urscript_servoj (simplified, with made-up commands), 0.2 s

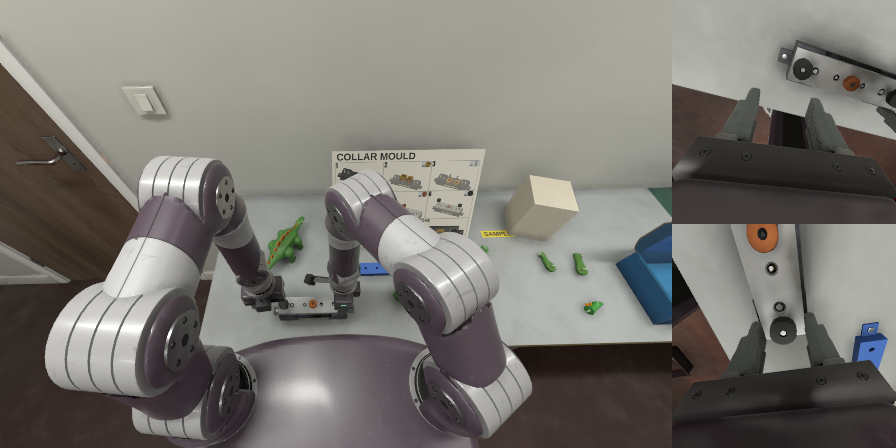R joints -32 42 45 94 9 0 113, 315 -29 63, 0 0 -100, 100 1 0, 47. L joints -6 10 63 106 -67 0 -101, 287 165 138, 0 0 -100, 10 -99 0, 56. Torso joints 822. Base. Camera 14 -2 906, 57 -2 -82, -3 -100 0
right: servoj([-0.5619, 0.7328, 0.7790, 1.6350, 0.1586, -0.0047, 1.9685])
right: rq_move(128)
left: servoj([-0.1102, 0.1763, 1.1080, 1.8511, -1.1637, 0.0035, -1.7653])
left: rq_move(104)
set_torso([0.822])
set_base([0.000, 0.000, 0.0000])

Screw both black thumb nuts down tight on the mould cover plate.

right: servoj([-0.5583, 0.7890, 0.6925, 1.6837, -0.0508, -0.0139, 1.8009])
right: rq_move(126)
left: servoj([-0.0531, 0.0772, 1.1848, 1.8798, -1.1932, 0.0058, -1.7923])
set_torso([0.823])
set_base([0.000, 0.000, 0.0001])
